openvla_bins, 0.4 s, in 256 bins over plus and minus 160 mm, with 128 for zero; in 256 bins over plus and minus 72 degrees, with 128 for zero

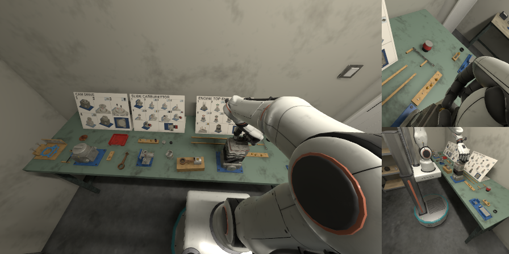R 289 75 726, -8 66 75, 99 -3 14, 0, tips 25 54 153, 27 79 157, 9 64 89, -14 61 79, -31 59 72. Base. Head 3 49. Camera 1634, 0 -65 -76

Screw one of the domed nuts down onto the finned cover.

127 127 127 124 183 151 0 128 128 128 128 128 128 128 128 128 128 128 128 128 128 128 128 128 128 128 128
